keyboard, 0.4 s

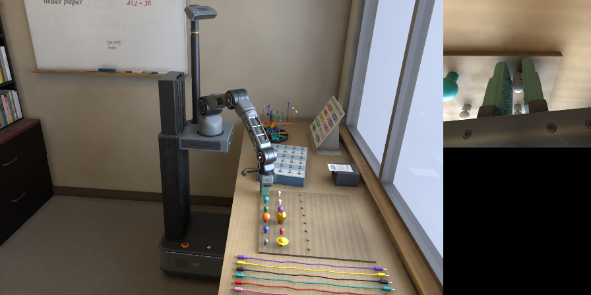R 210 870 1462, 0 100 0, -7 0 100, 15. Base. Camera 896, 0 40 92, 100 -1 0

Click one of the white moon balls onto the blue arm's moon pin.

> r4 x15
